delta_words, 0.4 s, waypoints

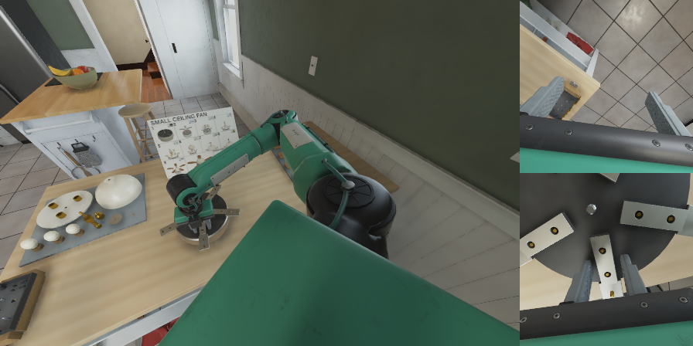R -205 575 300, 0 100 0, 96 0 30, 38. L -614 311 -216, 0 100 0, -57 0 -82, 110. Base. Head -55 45. Camera 678, 0 71 71, 100 0 0

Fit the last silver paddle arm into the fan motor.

R right 12 up 46 away 14 cw 2 open 1 L left 1 B500500500
